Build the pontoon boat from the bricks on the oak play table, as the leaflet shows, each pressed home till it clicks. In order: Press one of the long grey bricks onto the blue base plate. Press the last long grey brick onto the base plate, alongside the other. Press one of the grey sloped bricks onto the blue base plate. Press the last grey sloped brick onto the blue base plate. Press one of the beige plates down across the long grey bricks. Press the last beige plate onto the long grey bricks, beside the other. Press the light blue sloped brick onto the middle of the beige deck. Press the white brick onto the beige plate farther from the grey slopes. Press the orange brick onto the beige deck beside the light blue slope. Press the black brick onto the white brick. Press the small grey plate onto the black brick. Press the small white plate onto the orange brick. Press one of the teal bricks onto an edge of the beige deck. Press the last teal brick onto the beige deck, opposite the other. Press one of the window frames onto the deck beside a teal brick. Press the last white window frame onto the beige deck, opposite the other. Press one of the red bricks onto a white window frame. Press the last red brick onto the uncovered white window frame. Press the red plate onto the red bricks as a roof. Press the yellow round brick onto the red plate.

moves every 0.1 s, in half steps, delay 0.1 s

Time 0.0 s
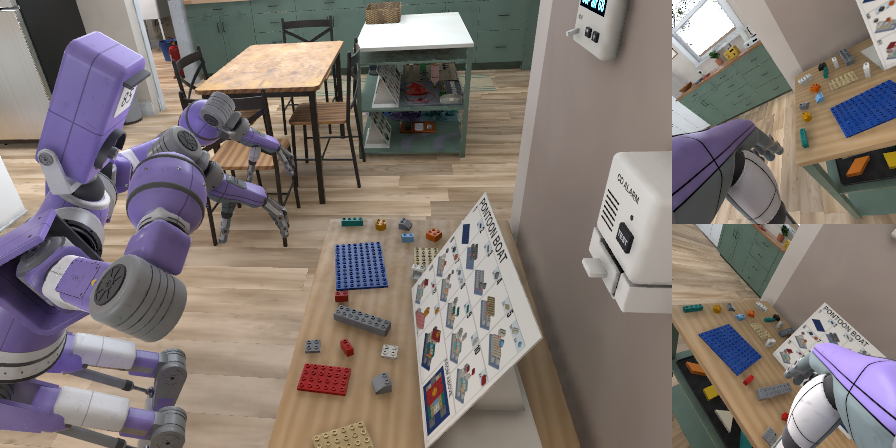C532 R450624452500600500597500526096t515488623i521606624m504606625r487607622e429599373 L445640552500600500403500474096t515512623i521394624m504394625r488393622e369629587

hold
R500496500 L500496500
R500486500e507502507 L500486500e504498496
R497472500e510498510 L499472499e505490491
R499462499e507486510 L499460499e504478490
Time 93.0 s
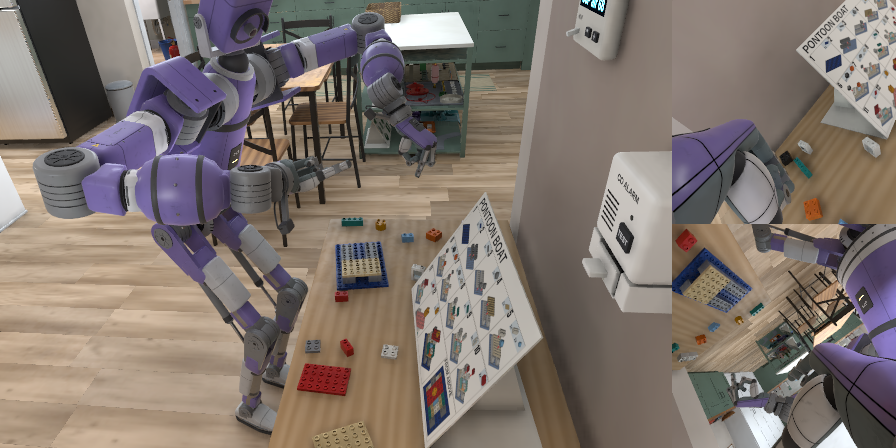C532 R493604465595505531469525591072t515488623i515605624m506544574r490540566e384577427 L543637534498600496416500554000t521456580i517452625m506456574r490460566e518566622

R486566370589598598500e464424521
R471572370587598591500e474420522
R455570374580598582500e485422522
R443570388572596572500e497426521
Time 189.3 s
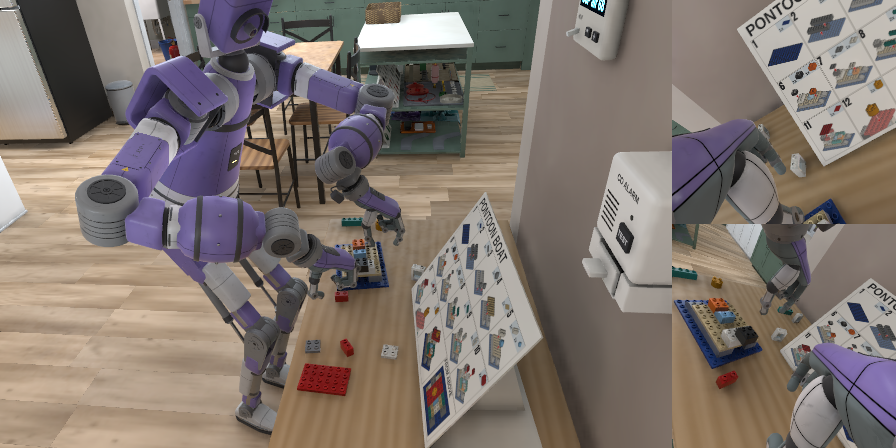C532 R487663448500600501591500542030t516515609i516576608m506543574r490540566e396591425 L523658491499600497400499501026t515482624i515425625m507457574r490460566e520598566

R469526477499528499500t501508499i501495500 L602480531496510499500
R472524474499528499500t501507500i501495500 L595482542493510499500e520478570
R472524471500528500500t500497499i500498499m500500499r500500499 L583482558487512499500e518480593
R473524467500528500500t500499499i501496498m500500497r500500497 L574482571483516501500e511486609
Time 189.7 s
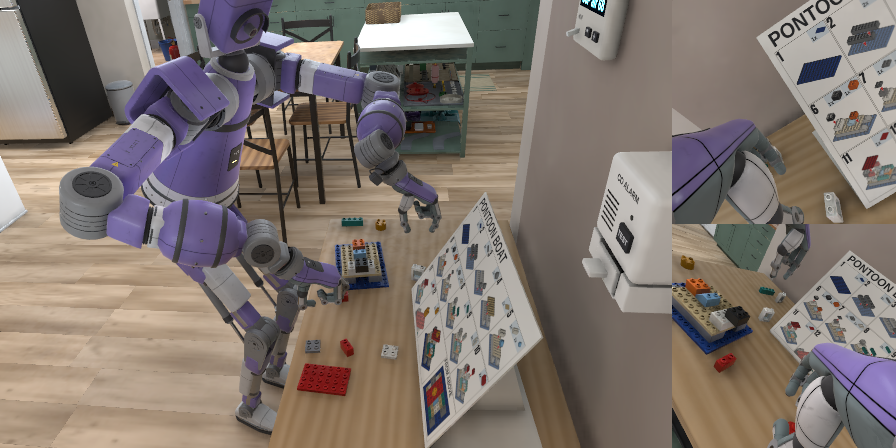C532 R481669443501600500598499522015t517526607i517568608m506543574r490540566e391588426 L544653498499600493400499508026t515482624i515425625m507457574r490460566e524594581

R477526466500528500500t500499500i500498500m500500501r501500500 L576478562485516502500e505484595
R479526467500526500500t500503500m500500501r500500501 L584472548489516500500
R485528475500518500500t501504500 L575472528492512500500
R492528485t500502499i500498499 L557478520494508500500
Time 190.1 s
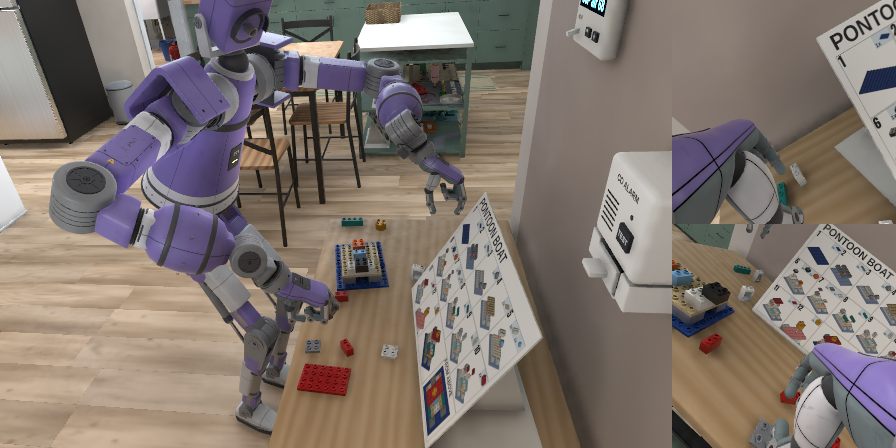C532 R476674437501600501600499503015t517525606i517566608m506543574r490540566e389587426 L561648509497599484402500520026t515482624i515425625m507457574r490460566e525591597

R497518494499504501500t500501500i500500499 L532488510497504500500
Ri500499500 L512496505497502500500
R500500500500500500500t500503499i500497499m500500498r500500498
R500500500t500501500i500500501m500500501r501500500 L500500500
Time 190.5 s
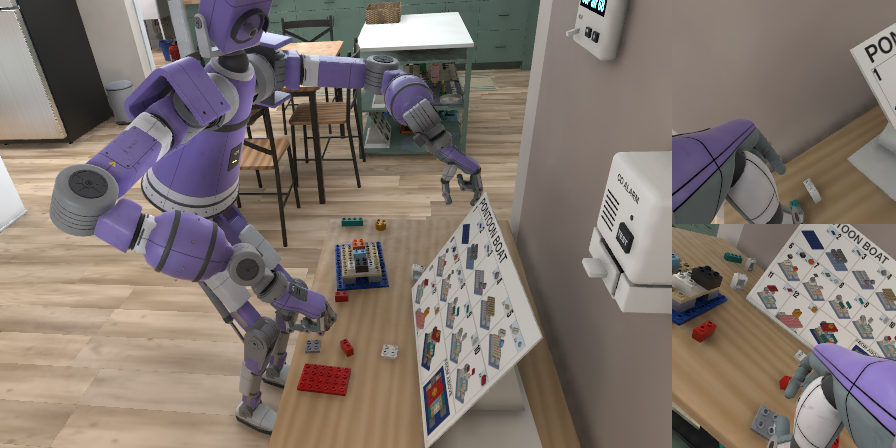C532 R475677436500600500600500500011t517527606i518565607m506543573r490540566e390588426 L567646511496598481403500523026t515482624i515425625m507457574r490460566e525590599

Rm500500501r500500501
Rr500500501
Ri500501500
hold
R500502500
R500512500
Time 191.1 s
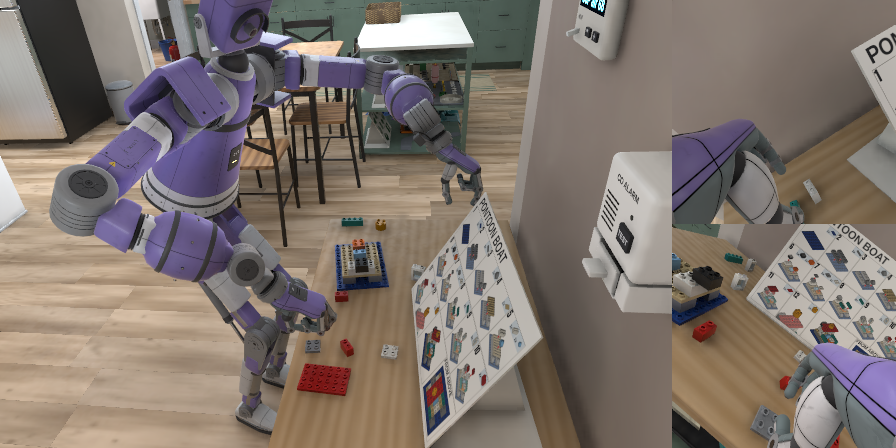C532 R475677435500600500600500500012t517528606i518566608m506543574r490540566e390588426 L567646511496598481403500523026t515482624i515425625m507457574r490460566e525590599

R499526499
R499536499
R499540499
R500536500
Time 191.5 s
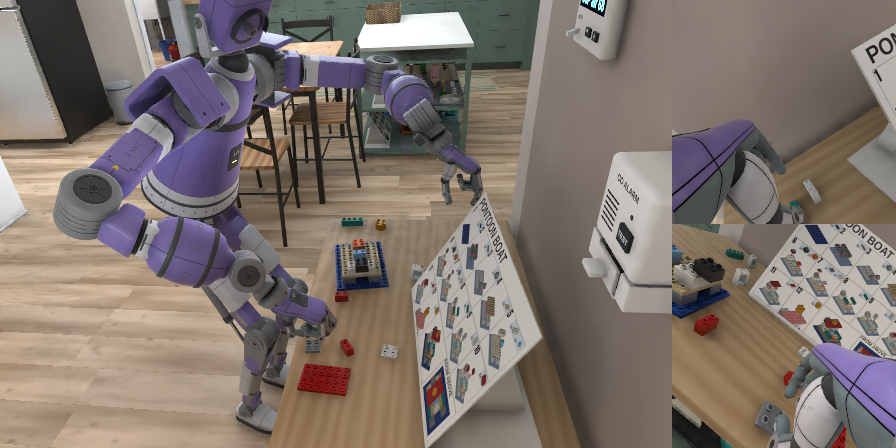C532 R475683435500600500600500500012t517528606i518566608m506543574r490540566e391592426 L567646511496598481403500523026t515482624i515425625m507457574r490460566e525590599

R499526499
R499514501
hold
R500500500
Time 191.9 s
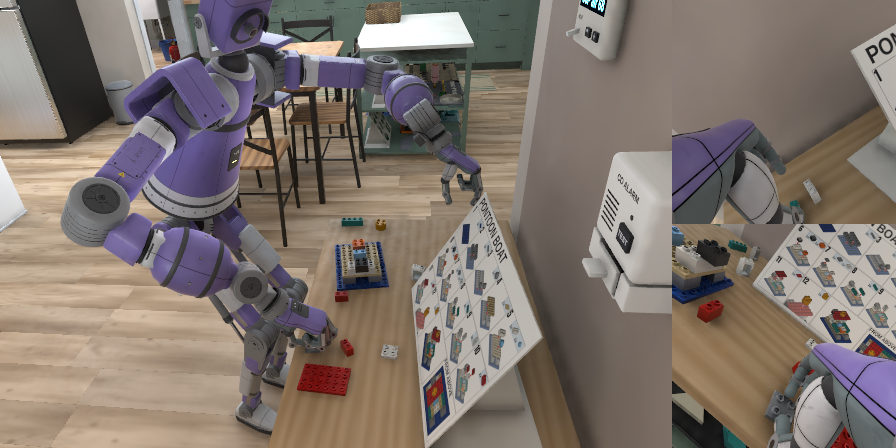C532 R475688435500600500600500500012t517528606i518566608m506543574r490540566e392594426 L567646511496598481403500523026t515482624i515425625m507457574r490460566e525590599

hold
Rt500505500i500495500
hold
Ri501495500
Rt500499500i500499499
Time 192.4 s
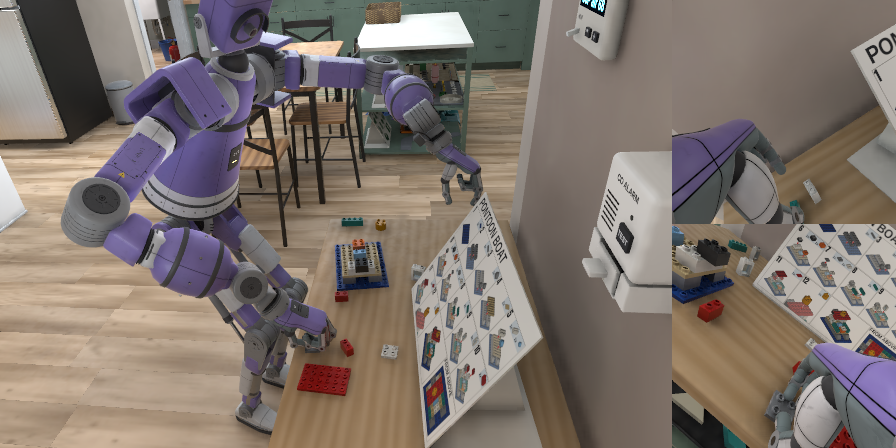C532 R475688435500600500600500500007t517531607i518563609m506543574r490540566e392594426 L567646511496598481403500523026t515482624i515425625m507457574r490460566e525590599

Rt501500499i501497498m500500499r500500499
Rt501503498i501495497m500500497r500500497
Rm500500497
Rt500504498i500495498m500500497r500500497
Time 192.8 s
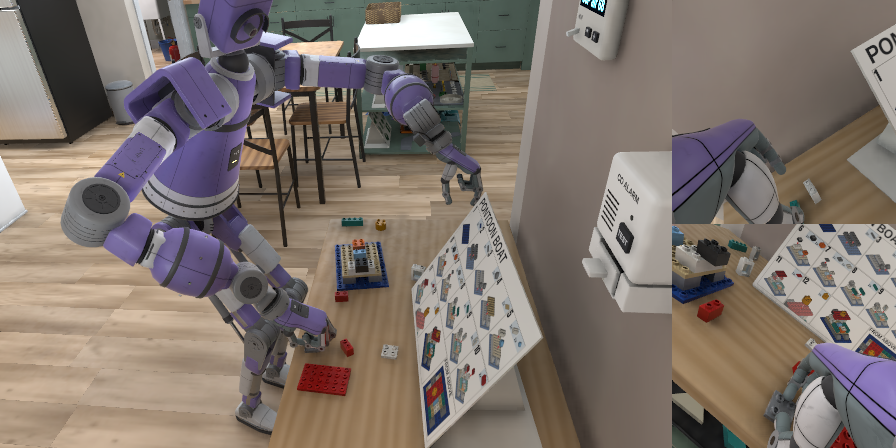C532 R475688435500600500600500500007t518531606i518562608m506543572r490540564e392594426 L567646511496598481403500523026t515482624i515425625m507457574r490460566e525590599

Rm500500497r500500497
Rt500504498m500500497
Ri501494498m500500497r500500497
R500498500
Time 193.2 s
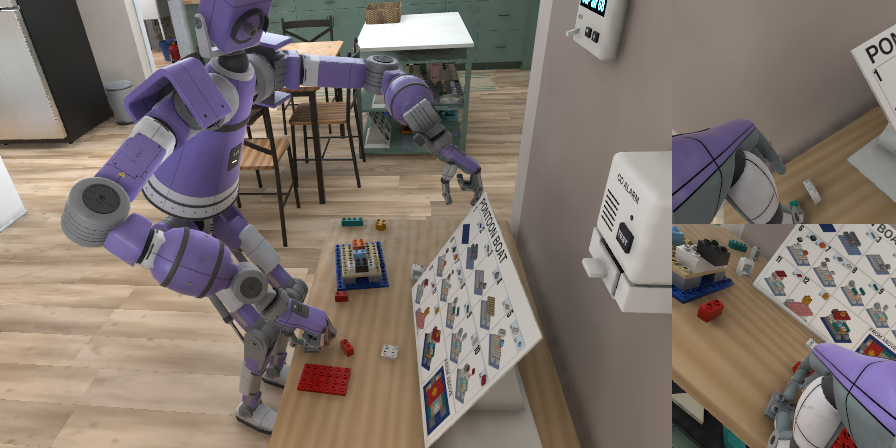C532 R475688435500600500600500500007t518531606i518562608m506543567r490541560e392594426 L567646511496598481403500523026t515482624i515425625m507457574r490460566e525590599

R500492500m500500497r500501497
R500486500
R501482499m500500497r500501498
R501482499
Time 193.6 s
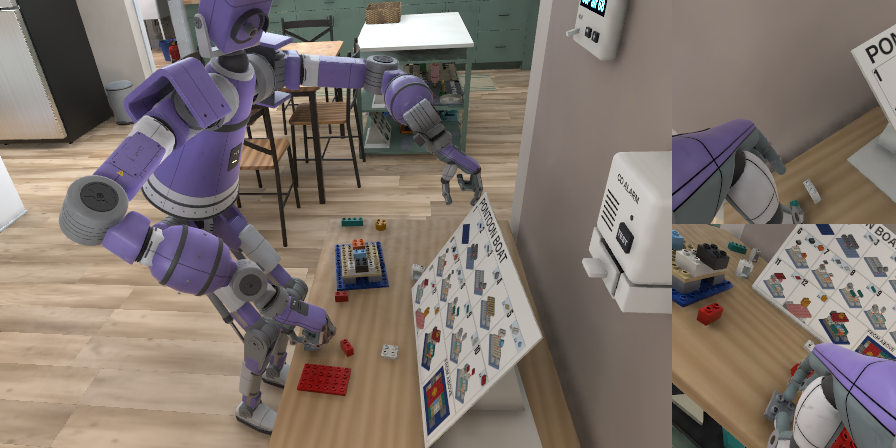C532 R475685435500600500600500500007t518531606i518562608m506543565r490542557e392592426 L567646511496598481403500523026t515482624i515425625m507457574r490460566e525590599

R500480500
R502478507m500501499r500501499
R508474515
R517472529501500501500
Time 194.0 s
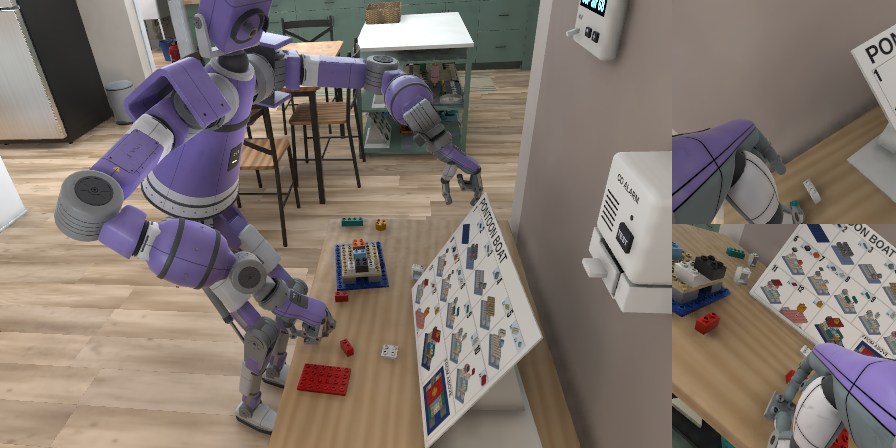C532 R476680437500600500600500500007t518531606i518562608m506544563r490543556e391590426 L567646511496598481403500523026t515482624i515425625m507457574r490460566e525590599

R527468547504500501500
R538464565506500500500
R544462576506500500500e531518496
R550462579507498501500
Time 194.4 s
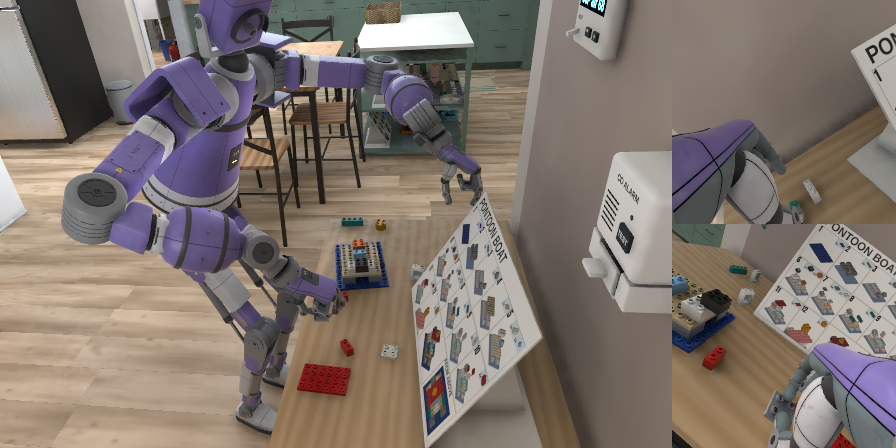C532 R483673449500600504600500500007t518531606i518562608m506544563r490543556e394593426 L567646511496598481403500523026t515482624i515425625m507457574r490460566e525590599

R557460577507496501500
R560462577504494501500
R561462573500490500500
R557466580499490499500
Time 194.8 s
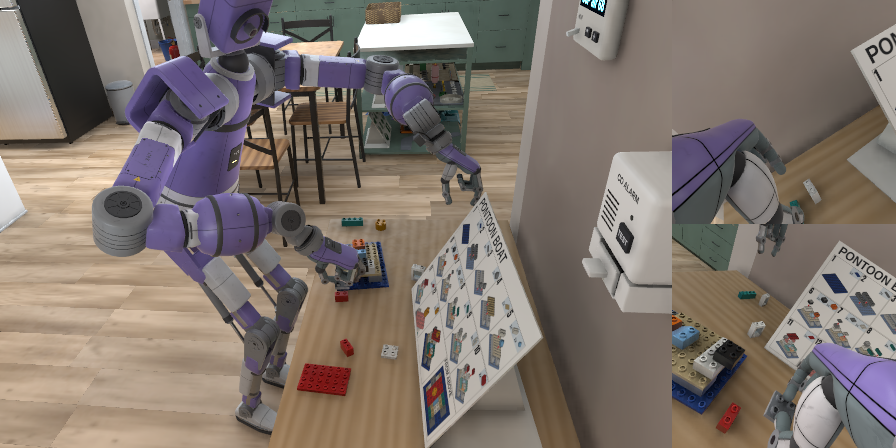C532 R496665465499600506600501505007t518531606i518562608m506544563r490543556e407601426 L567646511496598481403500523026t515482624i515425625m507457574r490460566e525590599

R543476589496494499500
R532492589493496499500
R521508574493498499500
R513520548494500500500e542530520
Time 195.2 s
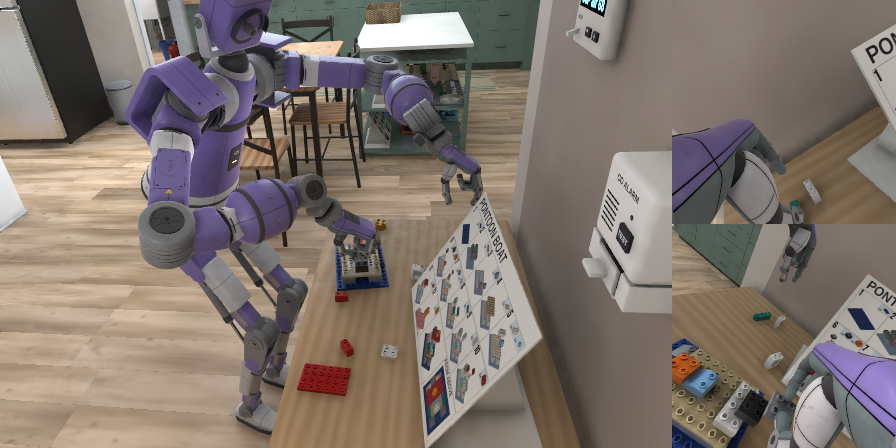C532 R503663483499600502600500508007t518531606i518562608m506544563r490543556e421611430 L567646511496598481403500523026t515482624i515425625m507457574r490460566e525590599

R504526522
R502522504
R500512500
R500504500
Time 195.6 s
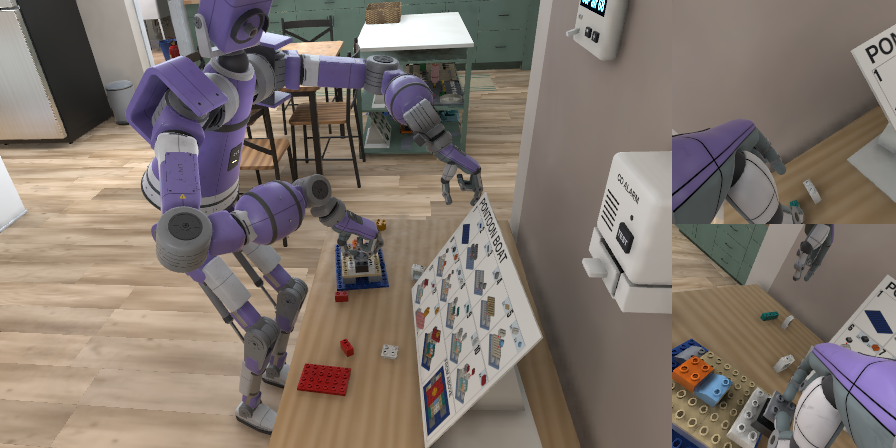C532 R504667485499600501600501508007t518531606i518562608m506544563r490543556e424614432 L567646511496598481403500523026t515482624i515425625m507457574r490460566e525590599

hold
hold
R497504500501500499500
R496508502500498497500
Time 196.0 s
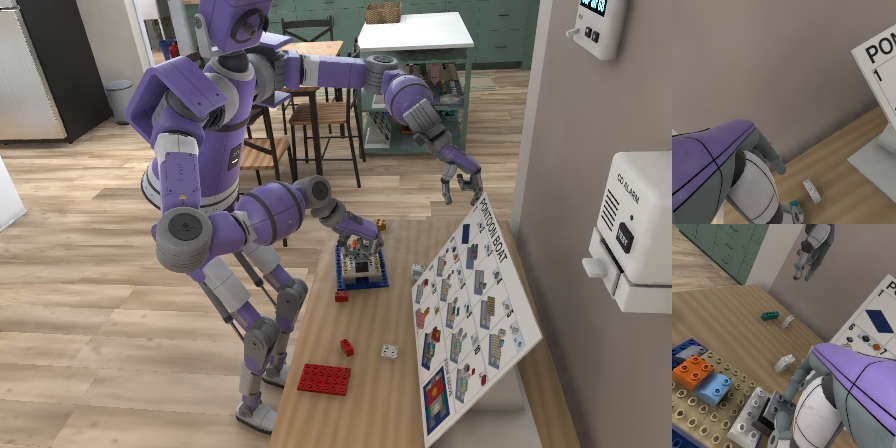C532 R504667485500600501600500508007t518531606i518562608m506544563r490543556e423614432 L567646511496598481403500523026t515482624i515425625m507457574r490460566e525590599

R496508502500498497500
R500506500
R500506500
R500508500
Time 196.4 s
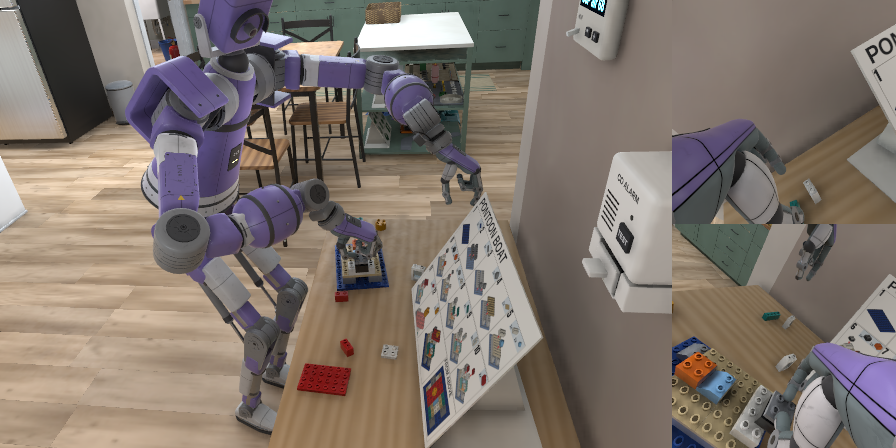C532 R503669486501600501600499509007t518531606i518562608m506544563r490543556e423614432 L567646511496598481403500523026t515482624i515425625m507457574r490460566e525590599

R499510501
R500514503
R500518503
R500520503
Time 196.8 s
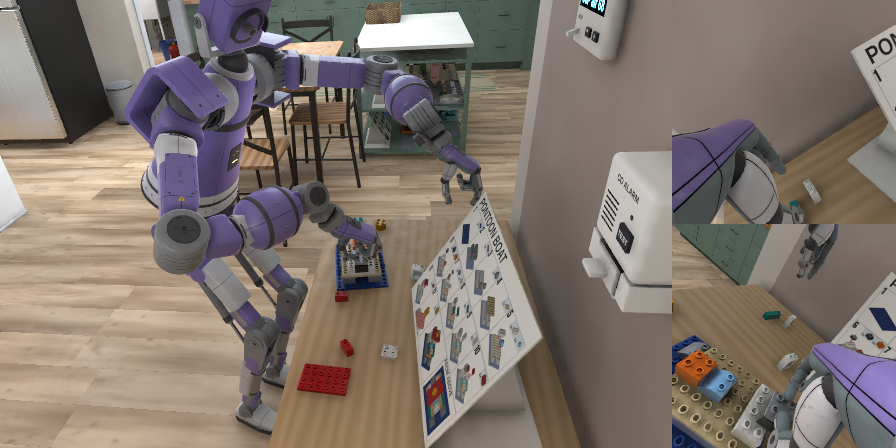C532 R503670486502600501600498509007t518531606i518563608m506544563r490543556e422615432 L566646511496598481403500523026t515482624i515425625m507457574r490460566e525590599

hold
hold
hold
R499508501
R499502499t499503499i501495499
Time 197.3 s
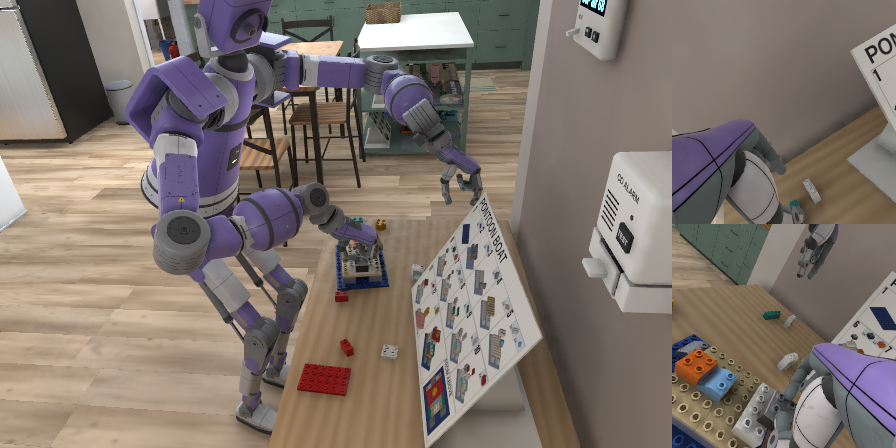C532 R504670486502600501600498509007t518531606i518563607m506544563r490543556e422615432 L566646511496598481403500523026t515482624i515425625m507457574r490460566e525590599

R499500499t499501500i500498500
Rt500499500i500501500
Rt500498500
Rt500497500i500503499
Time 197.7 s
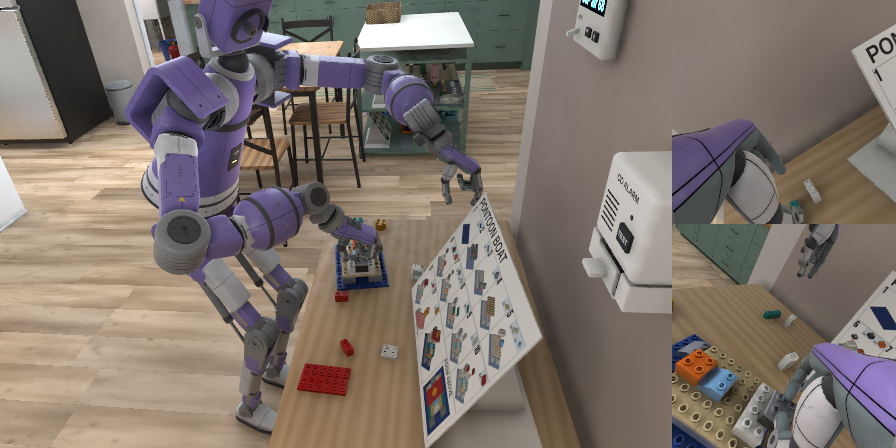C532 R503670486501600501600499509009t518530606i518563608m506544563r490543556e422615432 L567646511496598481403500523026t515482624i515425625m507457574r490460566e525590599

hold
hold
Rt500499500
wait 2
R500484500
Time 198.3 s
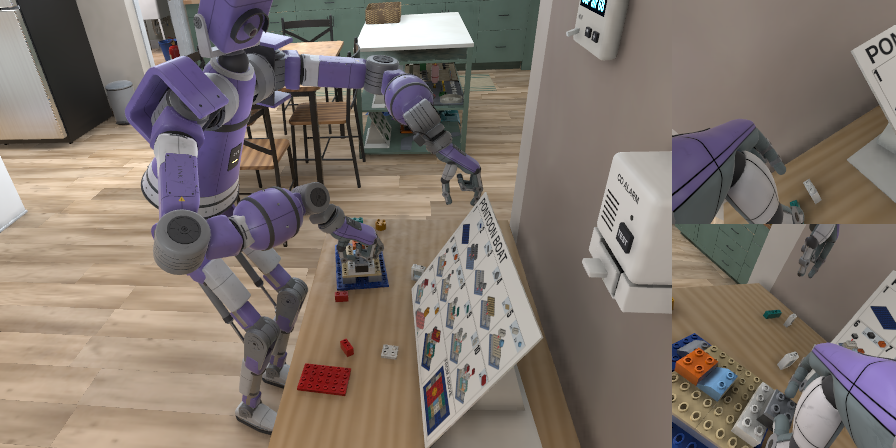C532 R503670486501600501600499509012t518527606i518565607m506544563r490543556e422615432 L567646511496598481403500523026t515482624i515425625m507457574r490460566e525590599

R501466496500502500500t499501500i500500501m500499511r500497510
R507464471500506500500t499500500m500499508r500498507
R515474446500510500500i499501500m500500506r500499506
R521492421500512500500i500501500m500501504r500500503
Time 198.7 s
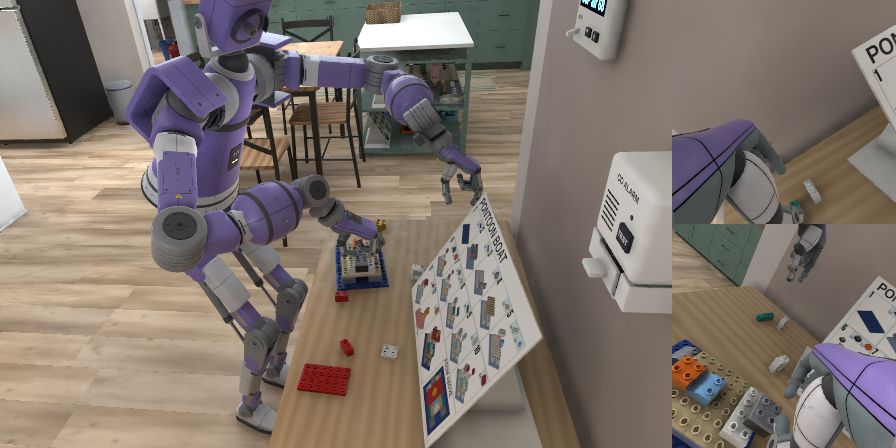C532 R505664480501600501600499505012t517528606i517566608m506543571r490540563e421611430 L567646511496598481403500523026t515482624i515425625m507457574r490460566e525590599

R525510411501514501500m500500503
R526522404501516501500
R526526404500516500500e493486493
R522530406497514500500e497488494
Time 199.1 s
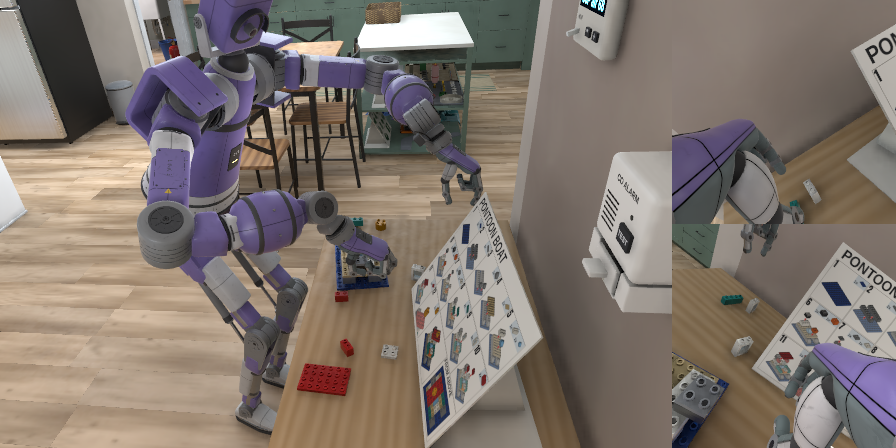C532 R510668460500600502600500494012t517527606i518567608m506543574r490540566e418608428 L567646511496598481403500523026t515482624i515425625m507457574r490460566e525590599

R520530402497514500500
R516524403497516500500
R515516405499518499500
R514514415499516499500
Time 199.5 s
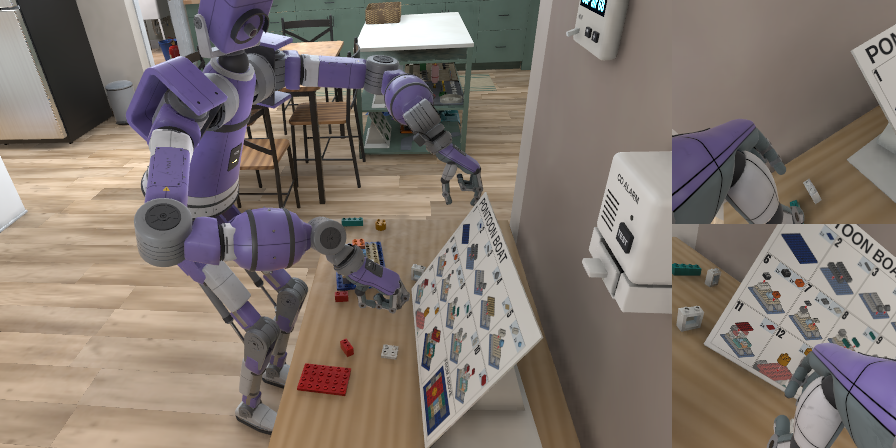C532 R514673437500600500598500481012t517527606i518567608m506543574r490540566e418607428 L567646511496598481403500523026t515482624i515425625m507457574r490460566e525590599

R511514432500512500500
R508516459500508500500
R504518481
R500516494
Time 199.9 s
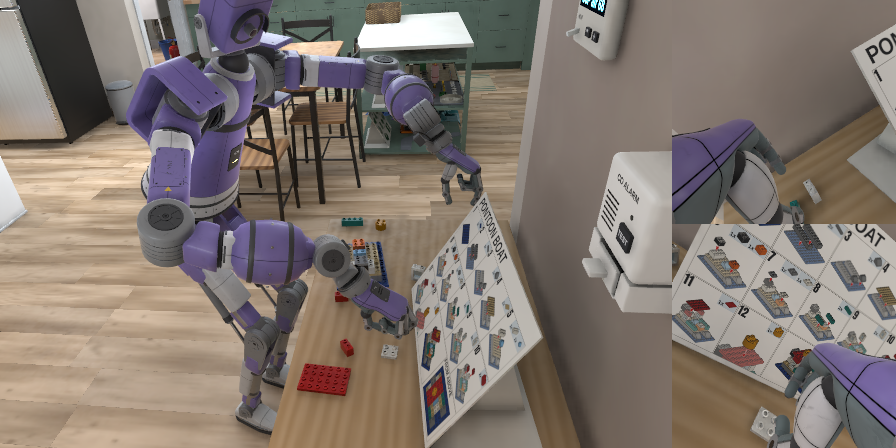C532 R515676429500600501597500476012t517527606i518567608m506543574r490540566e419607428 L567646511496598481403500523026t515482624i515425625m507457574r490460566e525590599

hold
hold
hold
R500512500
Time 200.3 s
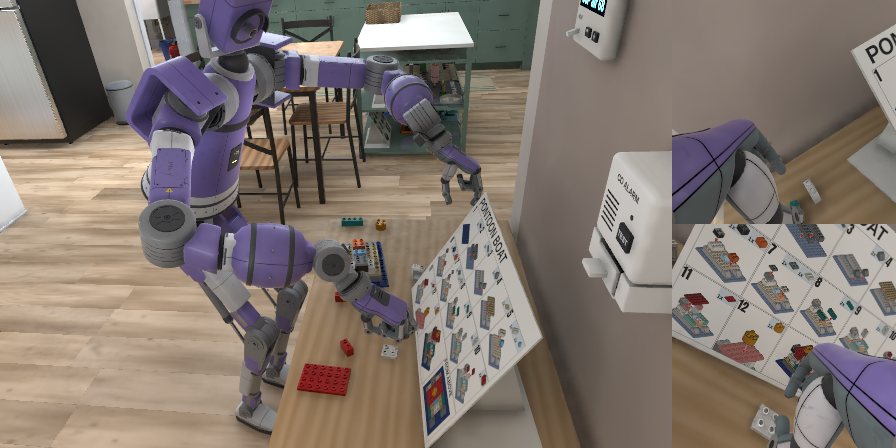C532 R515677429500600500597500476012t517527606i518567608m506543574r490540566e420608428 L567646511496598481403500523026t515482624i515425625m507457574r490460566e525590599

R500526500
R500538500499500501500
R499542499
R499536499
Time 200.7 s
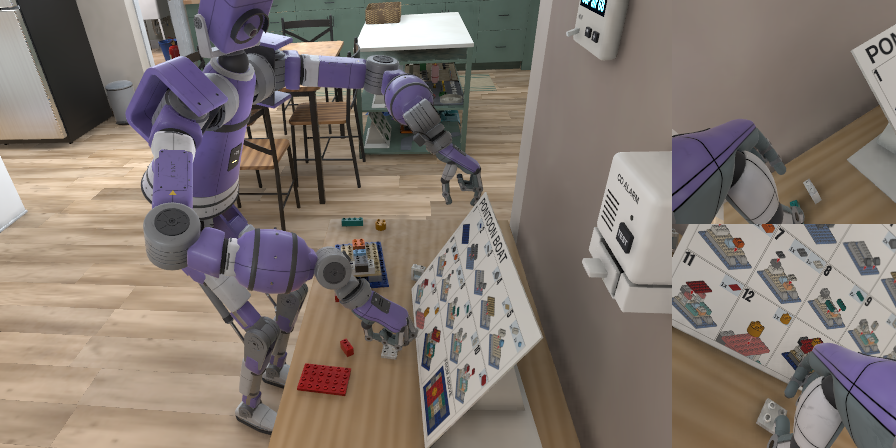C532 R515684429499600500597500476012t517527606i518567608m506543574r490540566e421611430 L567646511496598481403500523026t515482624i515425625m507457574r490460566e525590599

R500526500
R500514500
hold
hold
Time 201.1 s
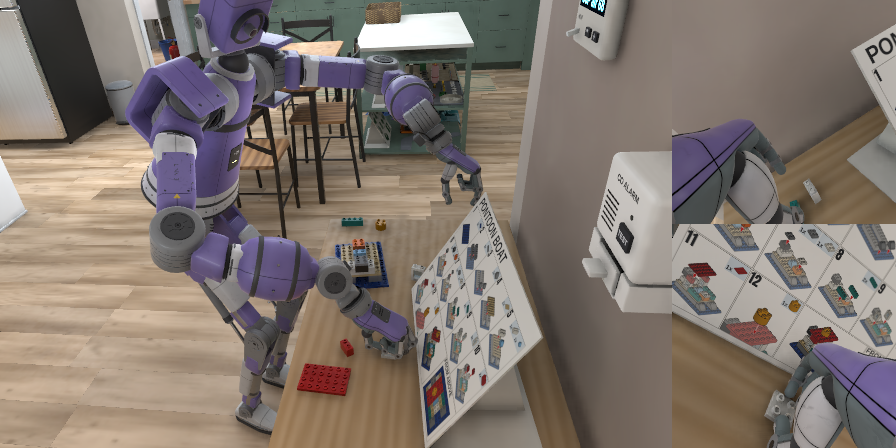C532 R515688429500600500597500476012t517527606i518567608m506543574r490540566e422613431 L567646511496598481403500523026t515482624i515425625m507457574r490460566e525590599

Rt500503500i500497500
Rt500505500i500495500
Ri500495500
Ri500495500
Rt500498499i500499499
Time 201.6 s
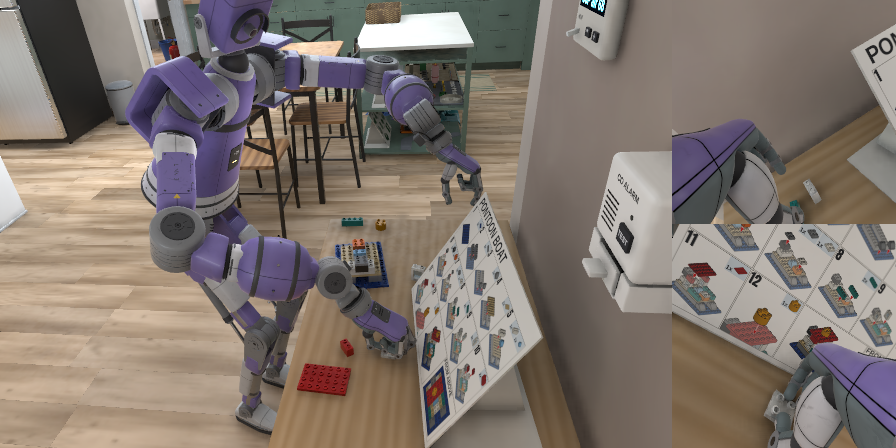C532 R515688429500600500597500476007t517531607i518563608m506543574r490540566e422613431 L567646511496598481403500523026t515482624i515425625m507457574r490460566e525590599

Rt501501499i501497498m500500498r500500499
Rt501503498i501496497m500500497r500500497
Rm500500497
Rt500505498i501495498m500500497r500500497
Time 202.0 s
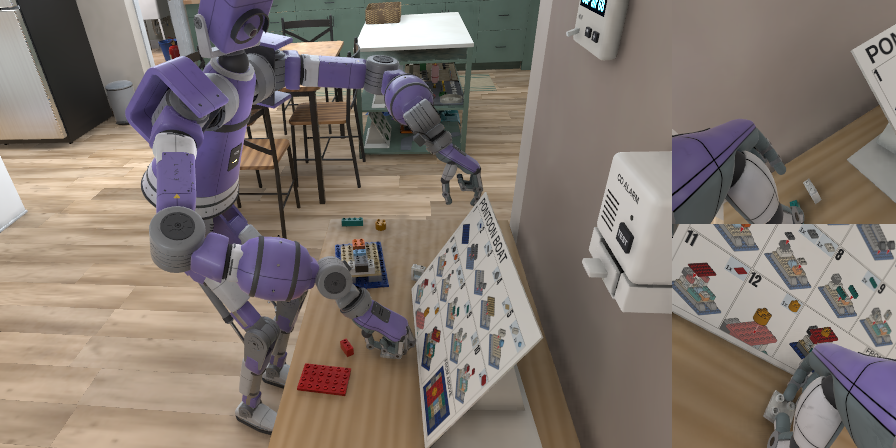C532 R515688429500600500597500476007t518530606i518562607m506543571r490540563e422613431 L567646511496598481403500523026t515482624i515425625m507457574r490460566e525590599

Rt500504498m500500497r500500497
Rm500500497
Rm500500497r500500497
R500494500
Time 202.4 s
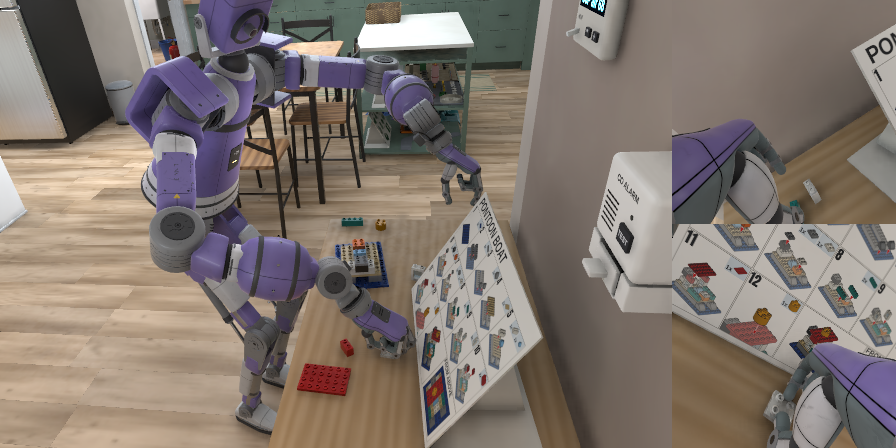C532 R515688429500600500597500476007t518531606i518562608m506543567r490540560e422613431 L567646511496598481403500523026t515482624i515425625m507457574r490460566e525590599

R500488500m500500497r500501497
R500482500
R500480500
R501478501t499504498m500501498r500501499e498484493
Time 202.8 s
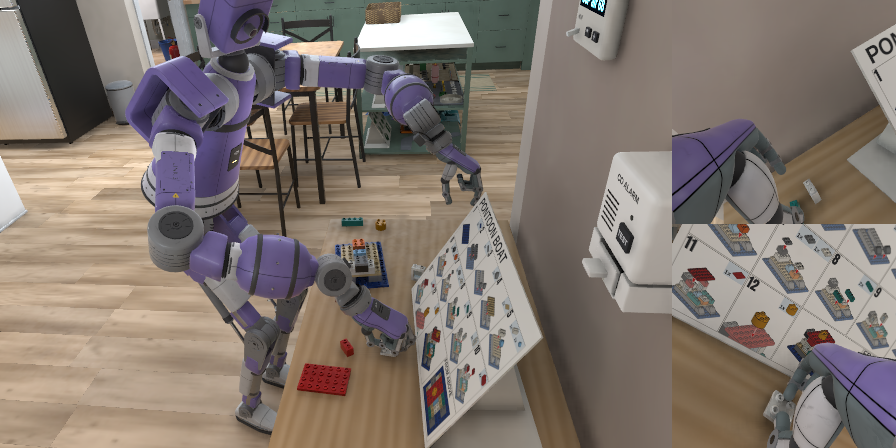C532 R515685429500600500597500476007t518531606i518562608m506543565r490541557e421611430 L567646511496598481403500523026t515482624i515425625m507457574r490460566e525590599

R500478506
R502474518500498500500
R503470535500494500500m500501499r500501499
R504464561503490500500
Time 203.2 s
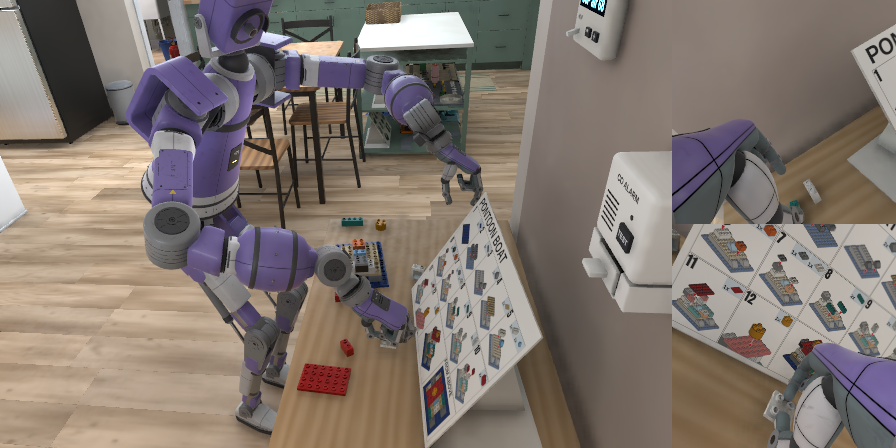C532 R516679433500600500598500478008t518531606i518563608m506545563r490542556e420609429 L567646511496598481403500523026t515482624i515425625m507457574r490460566e525590599

R506460582503486500500
R511458597503484500500
R514460603503484500500
R517462608501488501500e537506510
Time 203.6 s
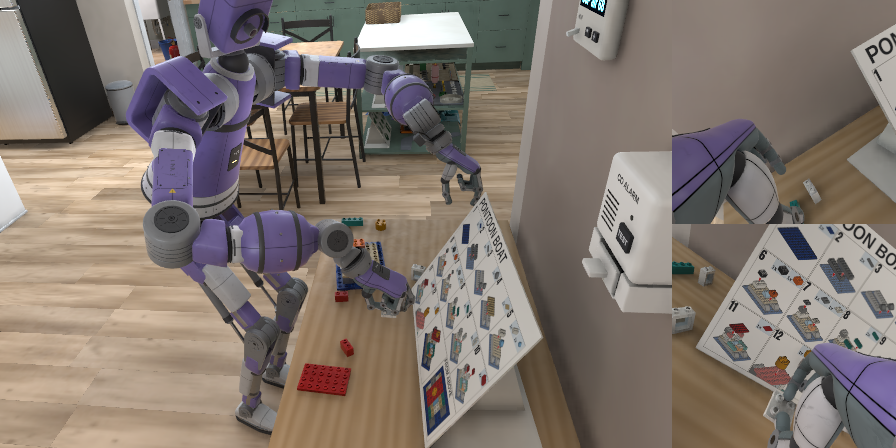C532 R517671449500600501599500487008t518531606i518563608m506545562r490543556e423609430 L567646511496598481403500523026t515482624i515425625m507457574r490460566e525590599

R518466607500490503500
R521470610499490501500
R520476608499492501500
R511482609499494501500
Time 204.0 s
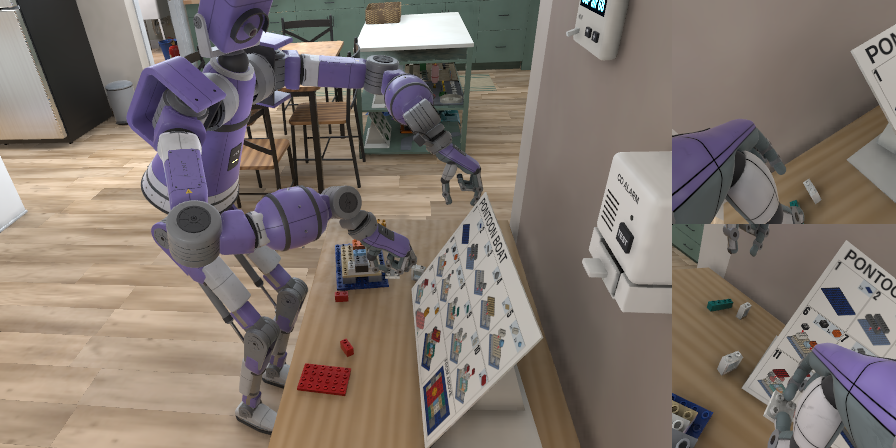C532 R521664472499600501600501495008t518531606i518563608m506545562r490543556e434613434 L567646511496598481403500523026t515482624i515425625m507457574r490460566e525590599

R496486611499492501500e554522533
R473496606499490499500e536520528
R454504599500490500500
R437512592500490500500
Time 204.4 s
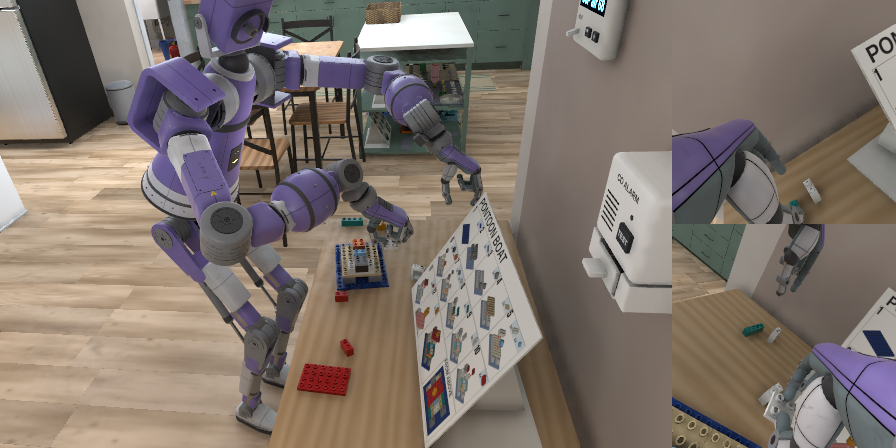C532 R519662495499600500600501501008t518531606i518563608m506545562r490543556e443618440 L567646511496598481403500523026t515482624i515425625m507457574r490460566e525590599

R428518581500490500500
R435524565501490501500
R445530553501492501500
R470534529e493518513
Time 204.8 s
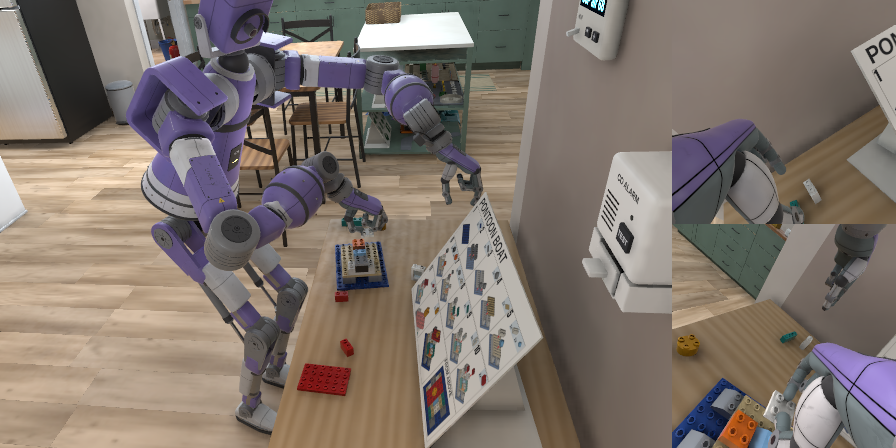C532 R505666511499600500600501508008t517531606i518563608m506545562r490543556e441625445 L567646511496598481403500523026t515482624i515425625m507457574r490460566e525590599

R489532512
R500520500
hold
R500500500500498500500
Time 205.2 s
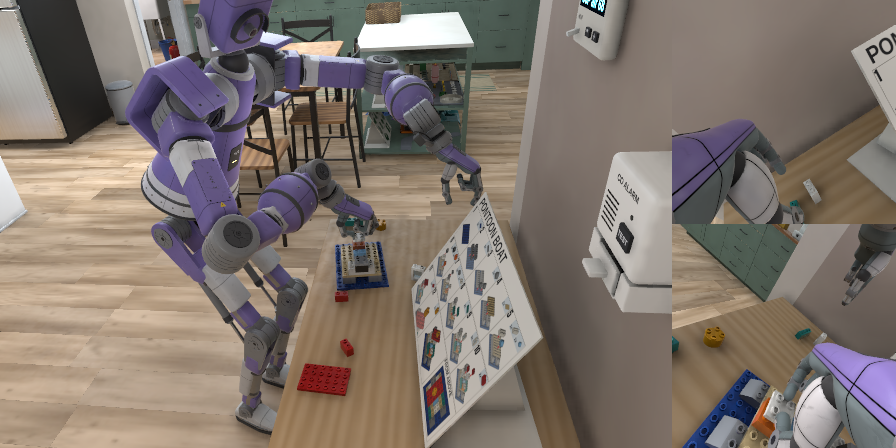C532 R503672514499600500600501509008t517531606i518563608m506545562r490543556e440627446 L567646511496598481403500523026t515482624i515425625m507457574r490460566e525590599

hold
hold
R500504500500504500500
R499508499501508501500
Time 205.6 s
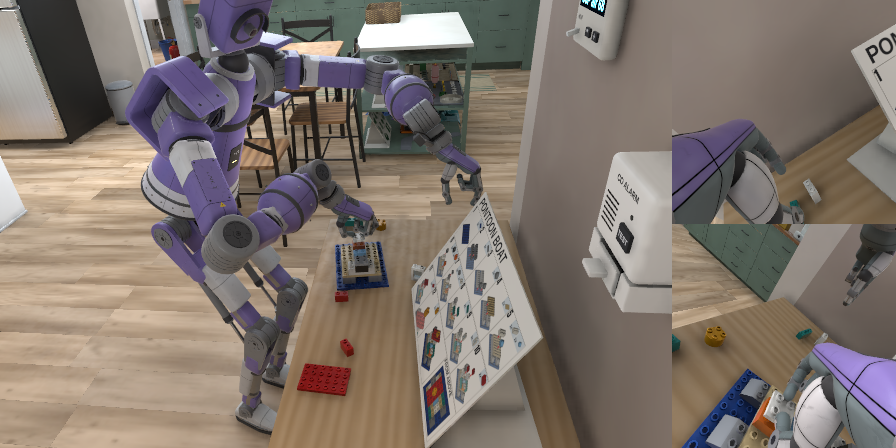C532 R503672514499600500600501508008t517531606i518563608m506545562r490543556e440627446 L567646511496598481403500523026t515482624i515425625m507457574r490460566e525590599

R500508500501506501500
R500506500
R500506500
R499508499
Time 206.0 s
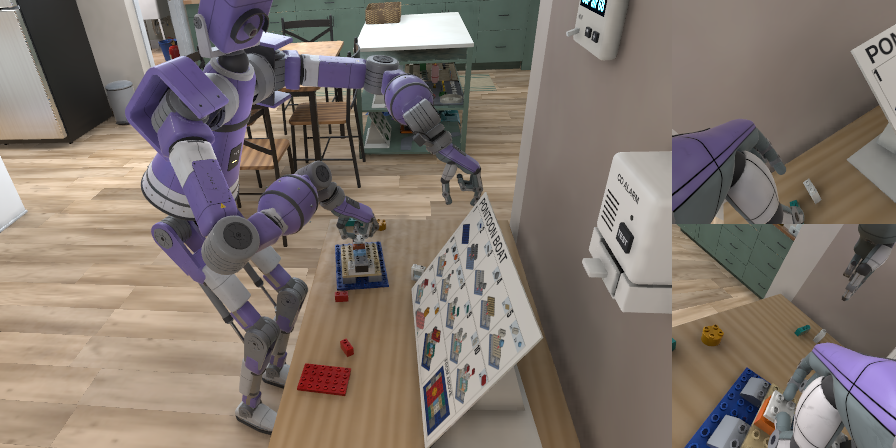C532 R503673514498600501600502506008t517531606i518563608m506545562r490543556e440628447 L567646511496598481403500523026t515482624i515425625m507457574r490460566e525590599

R500512500
R500514500
R500518500
R500522500
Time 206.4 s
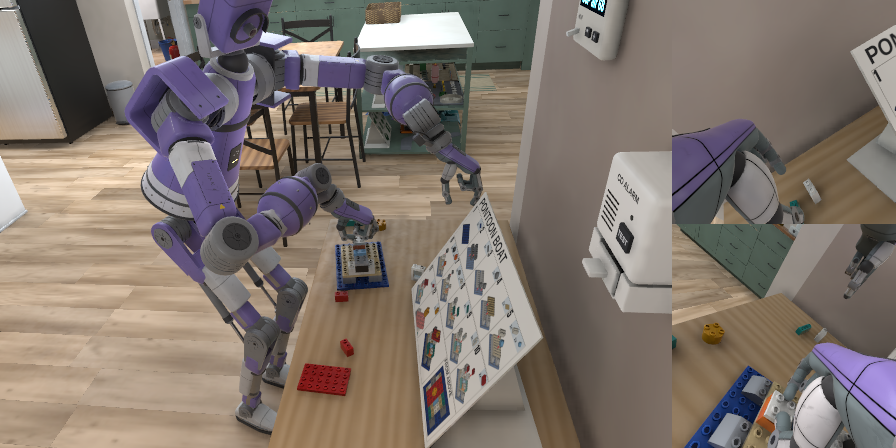C532 R503675514499600501600501506008t518531606i518563608m506545562r490543556e439629447 L566646511496598481403500523026t515482624i515425625m507457574r490460566e525590599

hold
R499516499
hold
R499516499499502501500
hold
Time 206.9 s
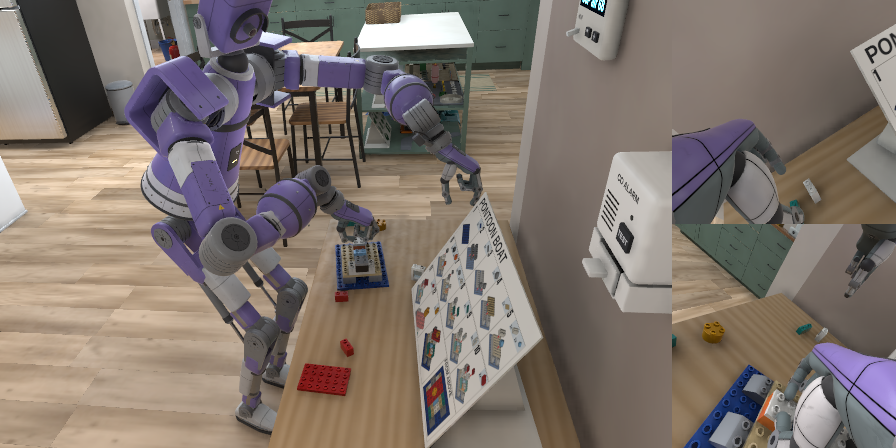C532 R503675514499600501600501506008t518531606i518563607m506545562r490543556e438629447 L566646511496598481403500523026t515482624i515425625m507457574r490460566e525590599

hold
R500508500
R500502500t500503499i500496499
R500500500t500501500i500498500
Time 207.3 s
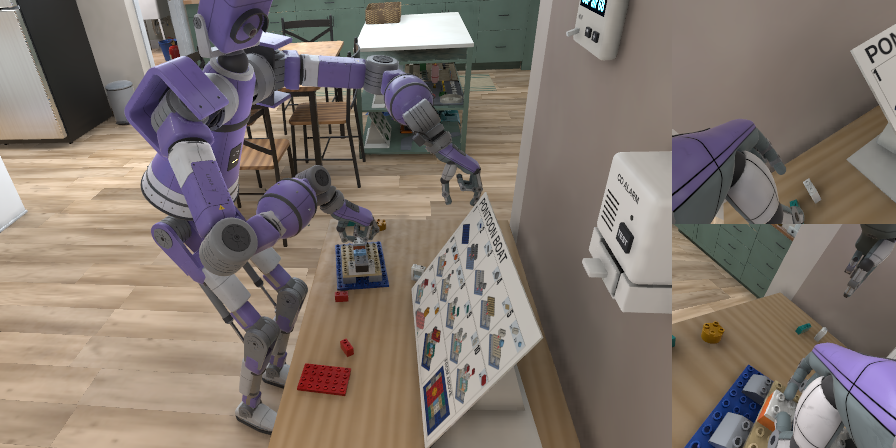C532 R503675514499600501600501505008t517531606i518563607m506545562r490543556e439629447 L567646511496598481403500523026t515482624i515425625m507457574r490460566e525590599

Rt500499500i500501500
Rt500498500i500502500
Rt500497500i500503499
Rt500498500i500502500
R500498500
